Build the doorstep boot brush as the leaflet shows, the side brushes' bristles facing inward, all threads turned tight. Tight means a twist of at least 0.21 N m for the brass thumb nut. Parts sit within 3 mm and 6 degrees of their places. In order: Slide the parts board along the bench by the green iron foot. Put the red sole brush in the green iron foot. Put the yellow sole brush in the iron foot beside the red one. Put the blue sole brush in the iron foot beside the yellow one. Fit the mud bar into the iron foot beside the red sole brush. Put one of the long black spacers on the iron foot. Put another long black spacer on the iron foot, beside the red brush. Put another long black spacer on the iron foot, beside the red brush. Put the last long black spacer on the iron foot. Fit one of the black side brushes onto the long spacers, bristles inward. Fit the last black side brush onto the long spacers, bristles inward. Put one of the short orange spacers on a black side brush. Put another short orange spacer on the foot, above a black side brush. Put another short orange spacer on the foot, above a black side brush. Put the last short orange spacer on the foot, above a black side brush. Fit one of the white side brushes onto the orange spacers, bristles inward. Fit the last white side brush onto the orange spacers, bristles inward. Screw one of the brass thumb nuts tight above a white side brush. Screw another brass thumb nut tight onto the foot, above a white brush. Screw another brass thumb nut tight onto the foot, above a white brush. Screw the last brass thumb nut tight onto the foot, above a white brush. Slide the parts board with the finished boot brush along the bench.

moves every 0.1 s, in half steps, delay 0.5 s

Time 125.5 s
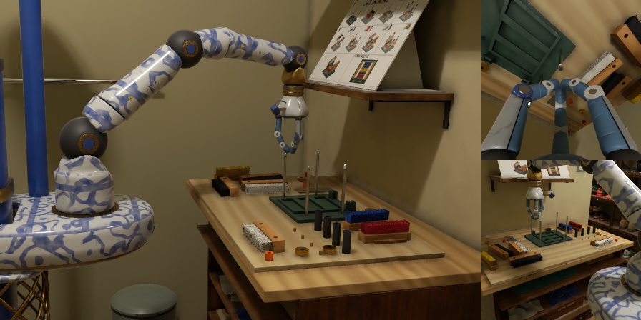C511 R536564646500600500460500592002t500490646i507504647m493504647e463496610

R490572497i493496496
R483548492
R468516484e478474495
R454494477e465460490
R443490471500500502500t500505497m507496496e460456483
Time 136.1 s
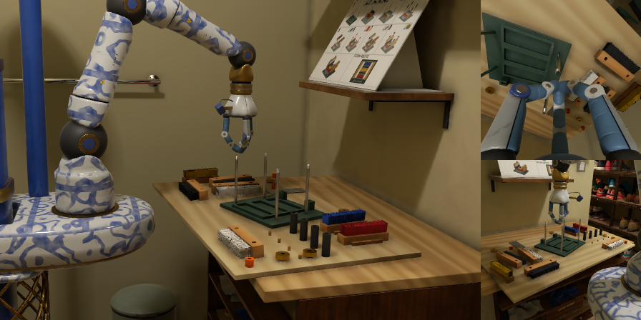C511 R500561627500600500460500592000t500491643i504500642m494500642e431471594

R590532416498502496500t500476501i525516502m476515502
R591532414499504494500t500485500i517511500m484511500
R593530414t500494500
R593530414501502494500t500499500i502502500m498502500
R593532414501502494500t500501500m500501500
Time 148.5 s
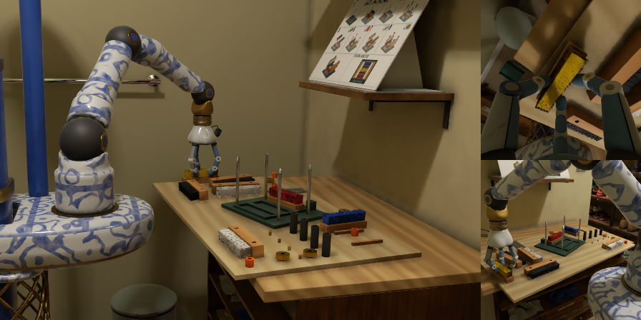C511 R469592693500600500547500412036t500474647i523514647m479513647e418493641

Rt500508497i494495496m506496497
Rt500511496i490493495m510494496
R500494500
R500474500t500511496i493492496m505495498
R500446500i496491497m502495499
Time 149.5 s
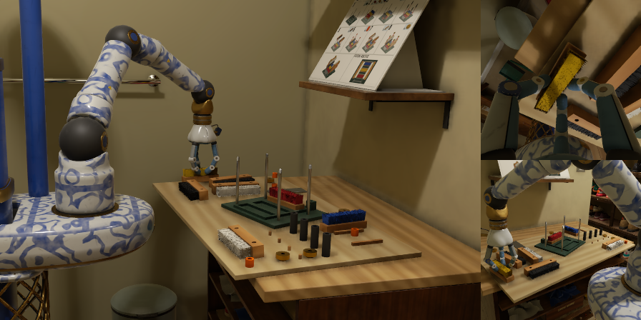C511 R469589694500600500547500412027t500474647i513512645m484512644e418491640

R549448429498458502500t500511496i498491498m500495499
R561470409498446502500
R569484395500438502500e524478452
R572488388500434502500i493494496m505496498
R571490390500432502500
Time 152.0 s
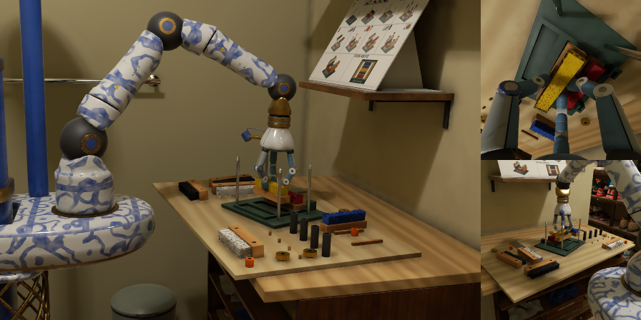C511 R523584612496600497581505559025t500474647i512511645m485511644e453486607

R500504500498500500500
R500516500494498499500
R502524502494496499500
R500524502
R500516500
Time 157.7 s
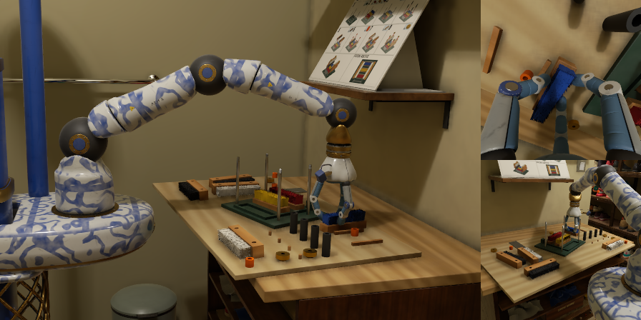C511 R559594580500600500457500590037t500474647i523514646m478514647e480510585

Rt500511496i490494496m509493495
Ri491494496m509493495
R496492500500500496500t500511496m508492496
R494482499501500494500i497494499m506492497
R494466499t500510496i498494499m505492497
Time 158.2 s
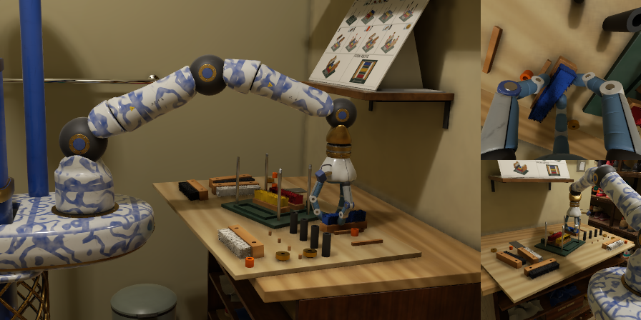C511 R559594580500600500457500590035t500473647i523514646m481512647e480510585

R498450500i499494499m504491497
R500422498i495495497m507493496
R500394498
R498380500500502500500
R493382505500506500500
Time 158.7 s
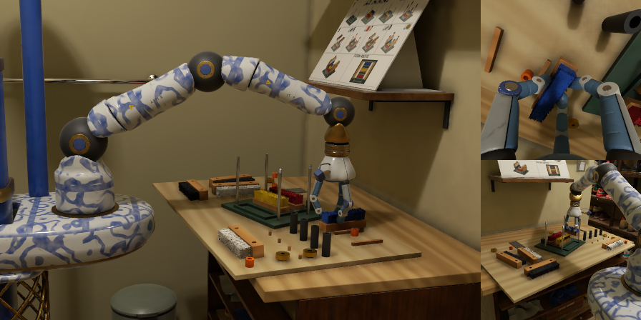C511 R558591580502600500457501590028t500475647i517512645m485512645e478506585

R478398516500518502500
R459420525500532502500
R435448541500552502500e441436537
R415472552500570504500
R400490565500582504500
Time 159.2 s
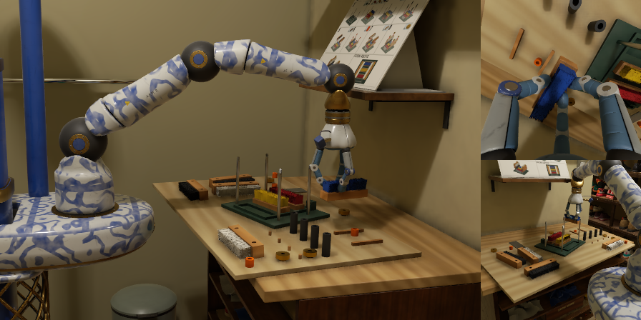C511 R558567580503600500458501591026t500475647i516512644m487512645e474501584

R394498566498588504500
R389502568497590506500
R391506568497588506500
R404520559498578504500
R420538549498566504500i497495498m504492497
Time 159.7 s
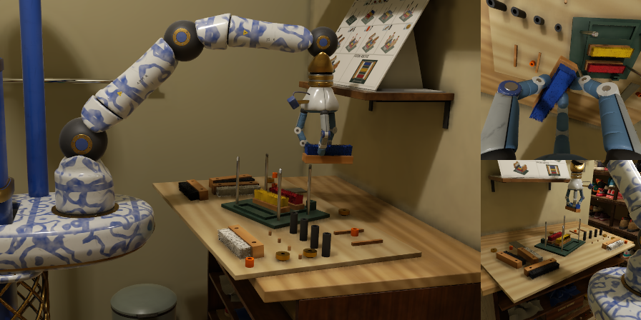C511 R543552589501600499500501600026t500475647i516512644m487512645e458485592

R446564534498546504500
R465586522498528504500
R485606510500514502500
R494612503
R498592500
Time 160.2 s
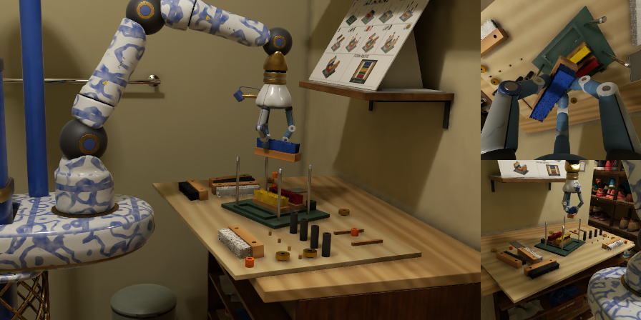C511 R516555606498600497569503573026t500475647i516512644m487512645e437474597

R500562500e524516521
R500530500
R500510500
hold
hold
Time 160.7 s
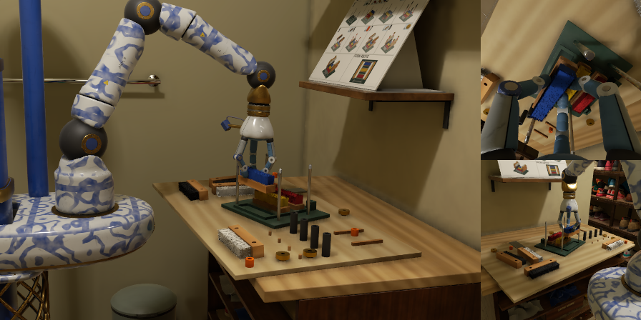C511 R510579610495600497581505558026t500474647i516512644m487512645e443477601

R500504500496500498500
R500508498494500497500
R502512498494500497500
R502514498496500498500
R500518500i498494499m504491497
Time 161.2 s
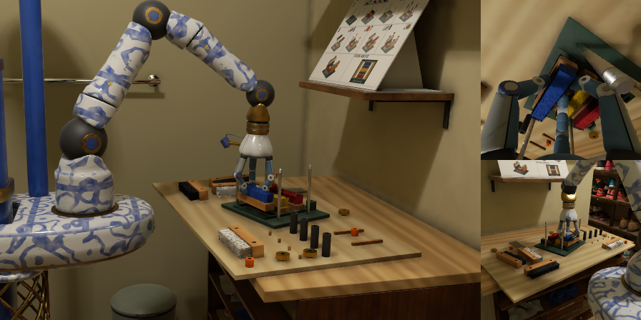C511 R510585610496600497581505559026t500474647i516512644m487512645e444479603

R500518500
R500510500
hold
hold
Rt500508498i498496499m503495498
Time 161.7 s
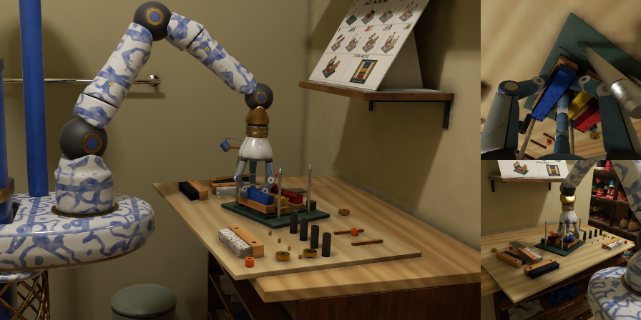C511 R510589609498600494581506558026t500474647i516512644m487512645e445480605

R500498500t500503499i499499499m501498499
Rt500499500i501500500m499500500
R500494500i501501500m499501500
R500480500t500499499i502501500m498501500
R500458500502500498500t500498499i503501500m498501500
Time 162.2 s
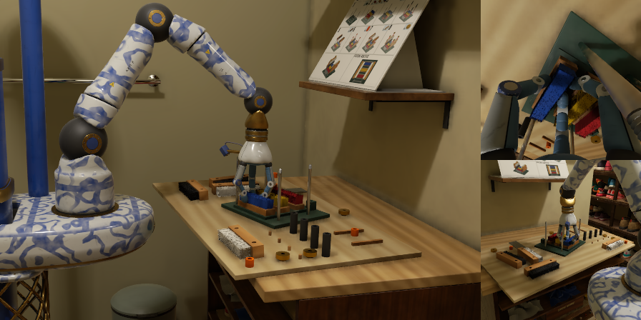C511 R510590609498600494581505559026t500474647i516511644m487511645e445480606

R500428498504500498500t500495500i506503501m493503501
R500406498506500499500i507503501m490503501
R500396498506500499500t500499500i507502501m490502501
R500398500506500499500i505501501
R500418500
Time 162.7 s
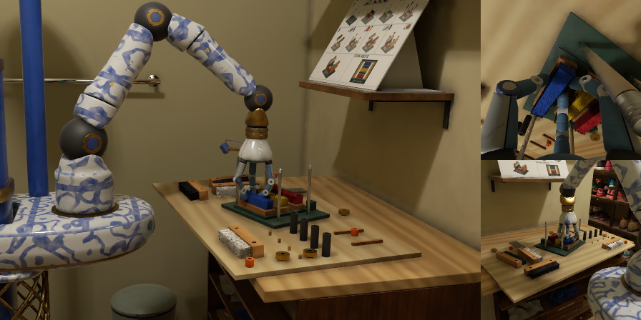C511 R510586609499600494581505558031t500471646i518513644m485513645e443478604

R500444500502500500500
R500472500i501500501m499500500
hold
hold
R500500500
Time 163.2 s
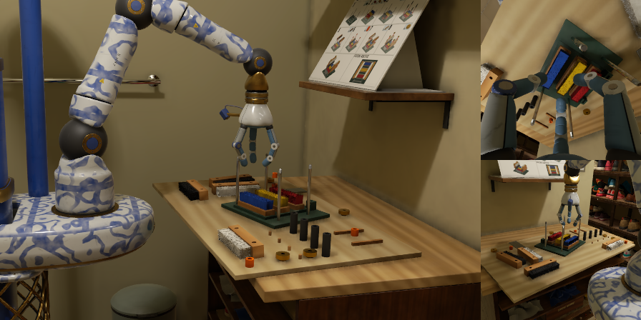C511 R510562609500600499581500559046t500468646i526515646m474515646e434472597

Ri501500500m499500500
Rt500493503i507504502m493504503
Rt500476505i520512504m479512505
Rt500461502i534520502m466520502
Rt500462498i536521498m465521497
Rt500474495i525514495m476514495
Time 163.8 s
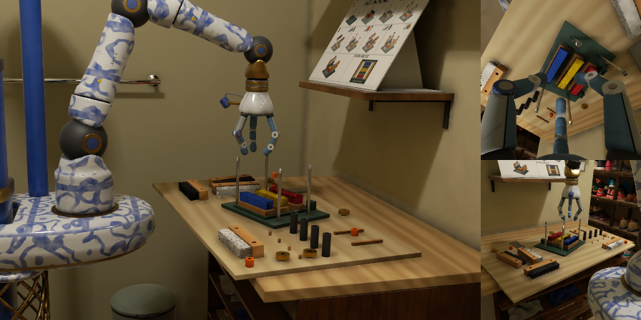C511 R510558609500600500581500559047t500469646i527516647m473515646e433472596

Rt500487496i512507496
hold
R500500500
hold
hold
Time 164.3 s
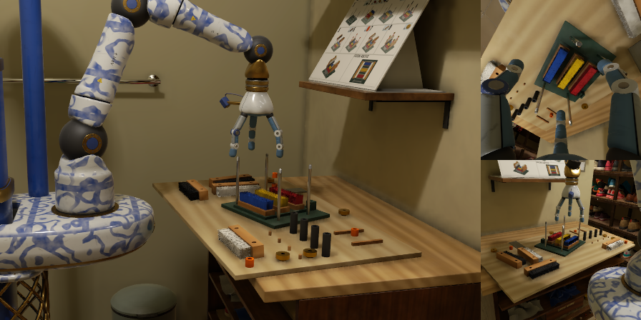C511 R510558609500600500581500559138t500423648i567539649m434538648e433472596

B500501500
B502507500
B505518500
B508532500
B511543500
B513551501
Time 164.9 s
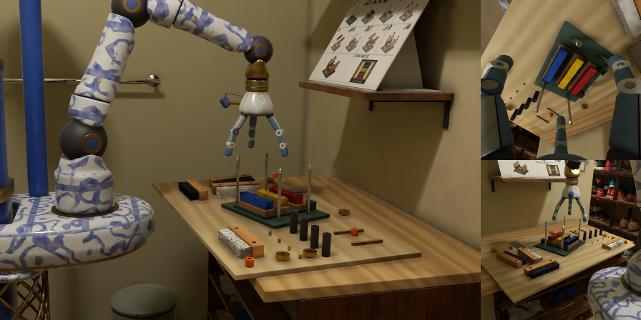C511 R510558609500600500581500559142t500418646i571541647m430541646e433472596

B514555501
B514556501
B513552500
B512545500
B509536500
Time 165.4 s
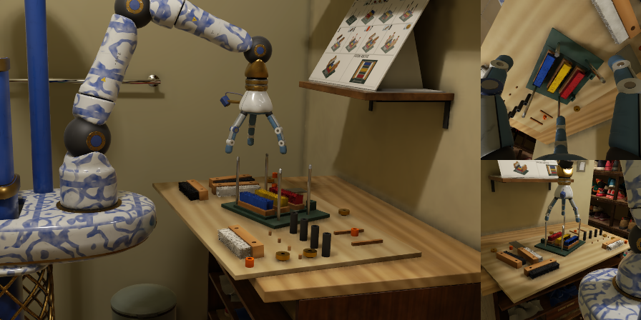C511 R510558624500600500581500559142t500418646i571541647m430541646e433472614

B506524500
hold
hold
hold
hold
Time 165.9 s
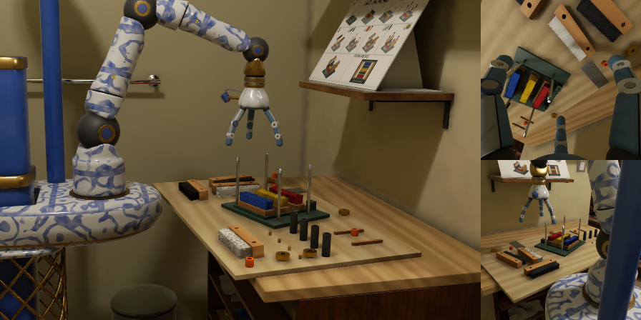C511 R510558652500600500581500559142t500418646i571541647m430541646e433472640

hold
hold
hold
hold
R506506503500518500500t500507500i495497500m505497500
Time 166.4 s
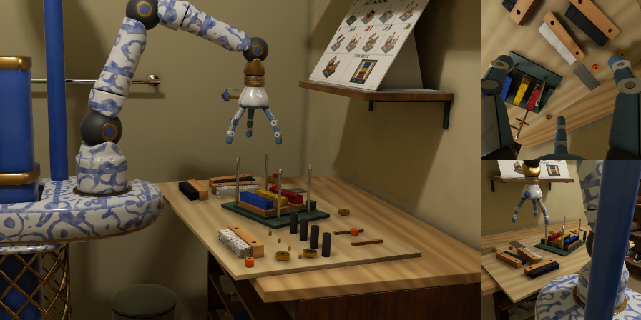C511 R510558656500600500581500559142t500418646i571541647m430541646e432472642

R513514506500540498500t500513500i490494500m510494500
R521522511502560496500t500513500i490494500m510494500
R525524511502574496500t500509500i491495500m510494500
R527526513502580496500t500506500i491495500m510494500
R527528513502580496500t500504500i490495500m510494500
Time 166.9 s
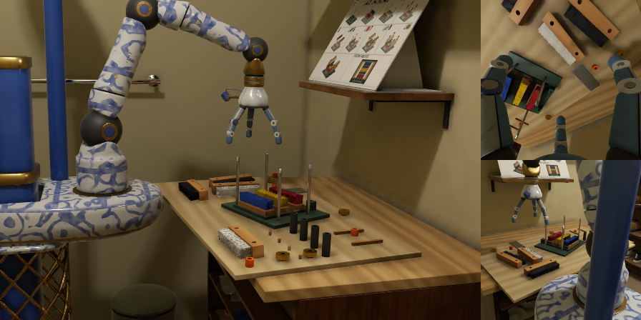C511 R510558656500600500583500555142t500420646i569540647m431540647e433472643

R527528513504580497500t500505500i491495500m510494500
R527526513504580497500t500506500i491494500m510494500
R527526513504580497500t500508500i490494500m510494500
R527528513506580497500t500509500i490494500m510494497
R525528511506580497500t500509500i490494495m510494492e516522534
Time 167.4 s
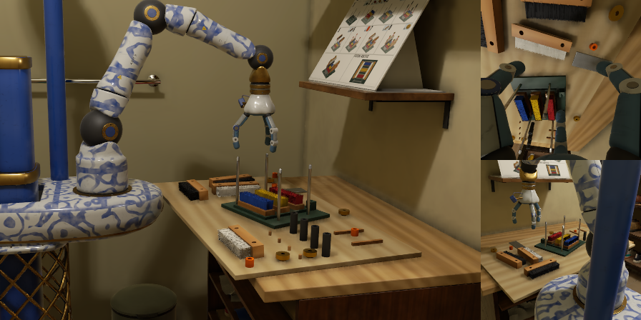C511 R516565659503600501600497494108t500436647i553531647m448530647e438475648

R527528511506580497500t500508500i490494492m505498497e516524536
R527526513506580497500t500508500i496498495m504498495e516524534
R527526513508580497500t500511495i497499496e516526532
R527528513508580497500t500508495i499500499m501499499
R527528513508580499500t500503501i494496497m505497498
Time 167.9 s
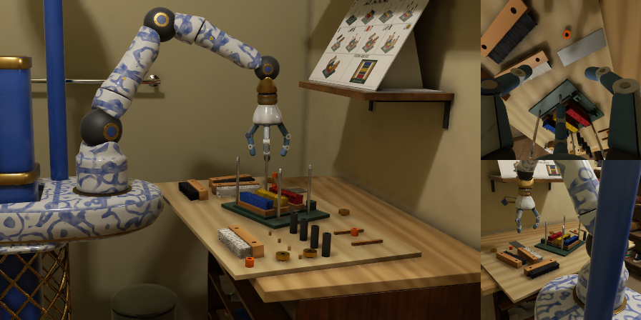C511 R523572663506600502570497429076t500448647i538522646m464520643e443481656

R527528513510580499500t500500499i500500499m500500499
R527528511510580497500t500503497i501501501m499501501
R525528513510580497500t500504497i499499501m501499501
R527526513510578499500t500502497i501500500m499501500
R527526513512578499500t500501499i498499499m502499499
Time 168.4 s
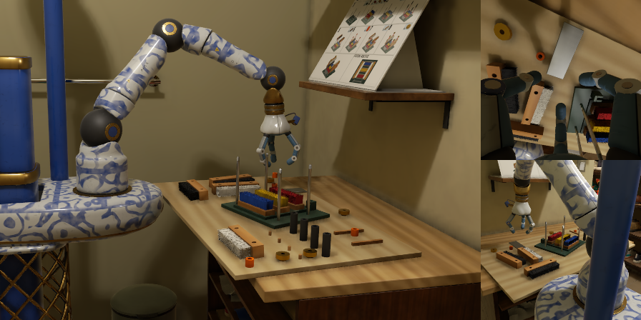C511 R530580666510599503505503400059t500460643i531518639m468518639e448488665

R527528511512580499500t500504498i495497497m505497497
R525526513512578499500t500500499i501501500m499501500
R523526511512572499500
R517530508510552499500i504502501
R510532503506530499500m498501500
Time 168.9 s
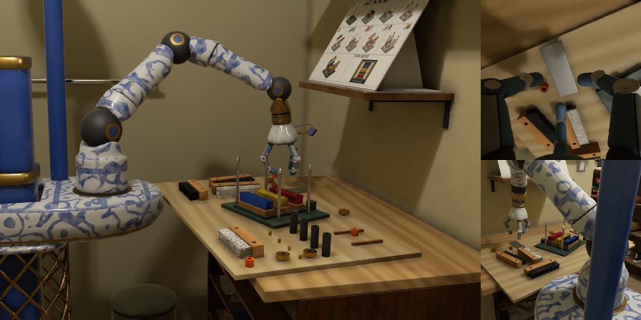C511 R537586670513599504444511418056t500463640i531518639m469518639e452495671

R504522500
hold
hold
R500498500500500500500
hold
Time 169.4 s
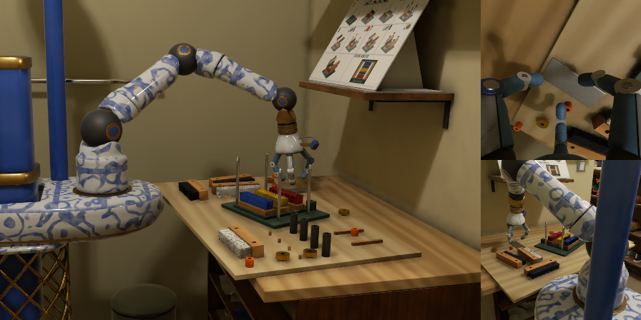C511 R543595673516599506408517465057t500463639i532518639m468519639e457504676

hold
R504516498500498500500
R510532499500496500500t500502498i498499497m502498497
R510528499t500509494i493496494m507496494
R504514500500498500500t500512494i490494495m510494495
R498506500t500508496i491495497m506497498
R500506500t500504499i501502500m499502501
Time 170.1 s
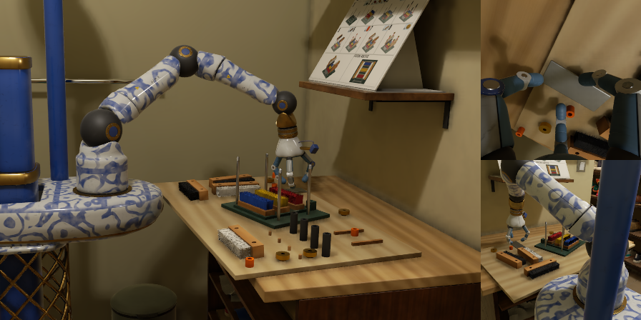C511 R543596673516598506407517467058t500463639i532518639m468519638e458505676

hold
Rt500500501i501503500m500502500
Rt500493502i497499499m504499499
Rt500494501i495498498m505498498
Rt500498500i491496496m509496496
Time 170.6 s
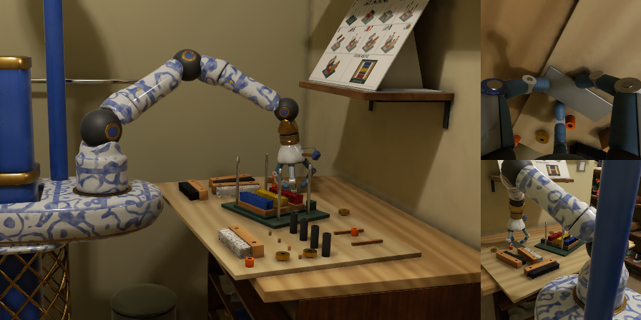C511 R544601672516599506408517465043t500475633i528513634m471514635e460508676

Rt500504497i491496496
Rt500505497i490496496m510496496
Rt500504497i489496495m511497495
Rm511497495
R500498500t500502499i488496495m512497495
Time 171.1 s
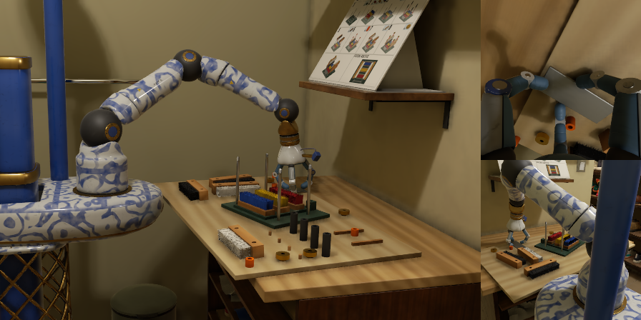C511 R544601672516599506408517465047t500470634i529515634m471515634e460508676

R500492500i487496494m513497494
R498482500i486496494m514496494
R496466500t500502499i485496493m515496493e488488503
R490452497
R478426495t500502499i484496492m516496492
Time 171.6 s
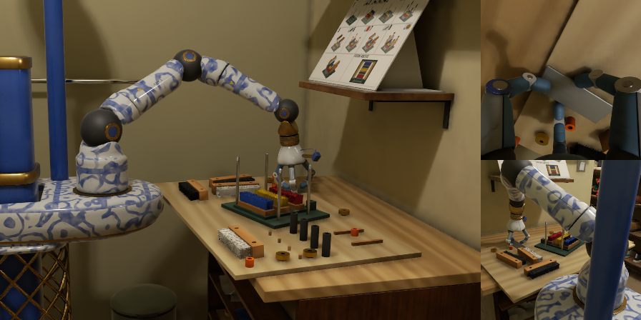C511 R544601672516599506408517465043t500475631i529513633m471513634e460508676

R467398492i483496492m517496492
R459382489t500502499m517496491
R457382487
R458390483498494502500
R459404473496486502500
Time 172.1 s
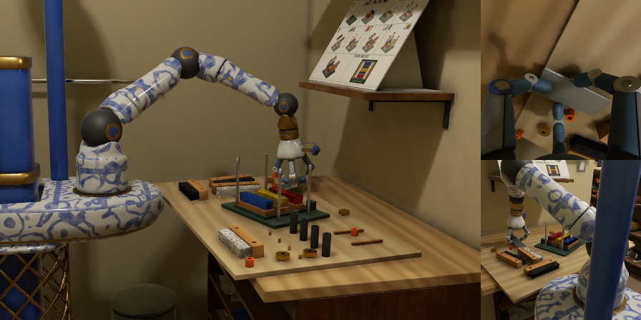C511 R543594672516598506408517465040t500478629i528510633m471511633e455503676

R459430453492468503500e466458468
R462458433490448503500e474462461
R464484413486430502500t500499501
R463502401483418504500
R462510395483412506500
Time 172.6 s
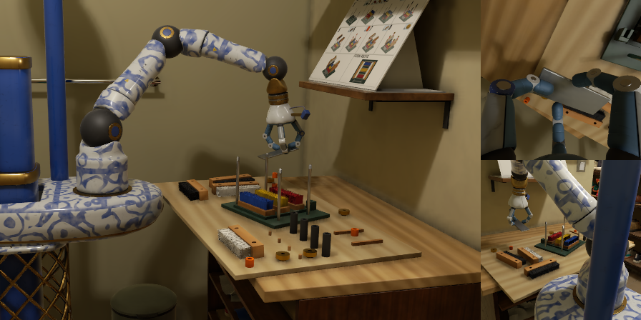C511 R533565669517598506409518462038t500480628i528509633m471510633e441487670

R464514393485410506500
R464514393487410507500
R464512393487410507500
R464512395487412507500
R466516397489414507500
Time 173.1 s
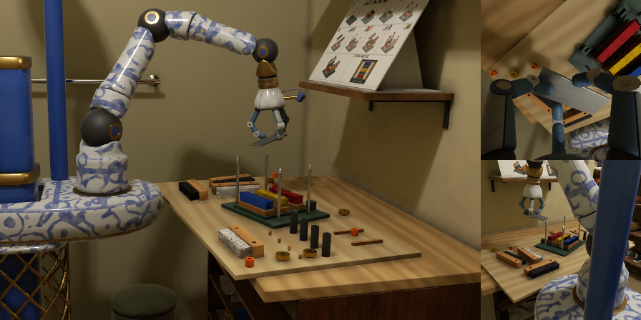C511 R523558648512599503443509418038t500480629i528509633m471510633e437478656

R470532412491424507500
R476548429493438505500
R484568452494458503500
R489582471496474503500
R495576487
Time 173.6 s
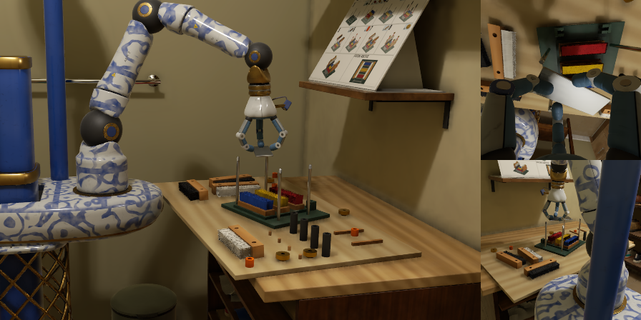C511 R514563620506600499520497402038t500479629i528509633m471510633e436473642

R498558498
R500528500
R498508500
hold
hold
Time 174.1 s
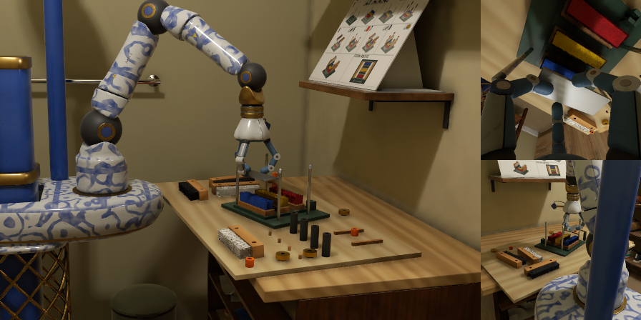C511 R509579605502600496559495419038t500480629i528509633m471510633e445477639

hold
hold
R504504500498498500500
R508510499498498502500
R506512499
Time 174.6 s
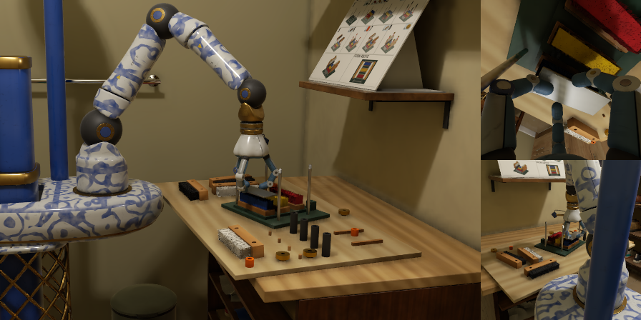C511 R509585605503600496558495419038t500480629i528509633m471510633e447478639

R502512498i484497492m517496492
Rt500497502i488499495m513499495
R500500500t500494502i493502497m508502497
R500494500t500487506i502507503m498507503
R498488500t500485509i504509506m496509506
R493476495t500487507i506508506m495508506
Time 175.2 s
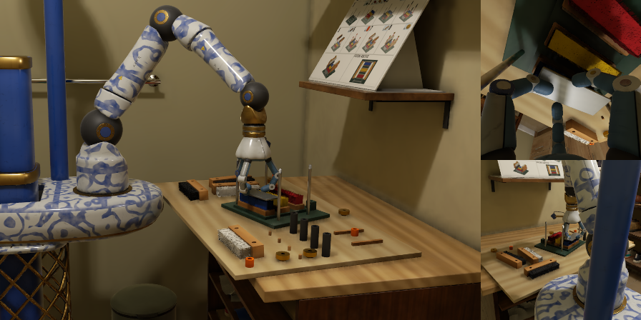C511 R510587605502600495559495420038t500479629i528509633m471510633e449479640

R485466490500498500500t500490504i503505503m497504503
R468462478500488500500i500502500m500501500
R456466467500476502500t500501500
R462476467502452504500t500503500m500499500
R475484477502428504500
